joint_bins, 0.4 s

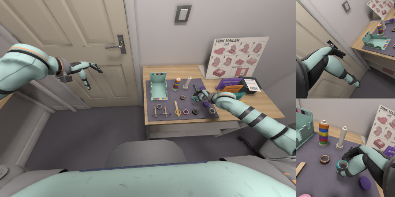R joints 4 64 -24 108 48 -43 80, 439 -350 867, 15 41 -90, 94 -35 0, 30, tips 13 17 104, 20 59 105, 5 61 105. L joints 36 77 -23 130 91 -74 61, 424 220 1099, 3 -19 -98, -93 36 -10, 81, tips 13 10 103, 18 -89 104, 3 -90 105. Torso joints 318. Base. Camera 91 -5 1433, 54 -3 -84, -6 -100 0

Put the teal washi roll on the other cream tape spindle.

185 138 114 96 185 111 105 43 128 129 128 128 127 128 128 125 128 128 129 128 129 128 128 128 255 128 128 128 128 128 128 128 128 128 128 128 128 128
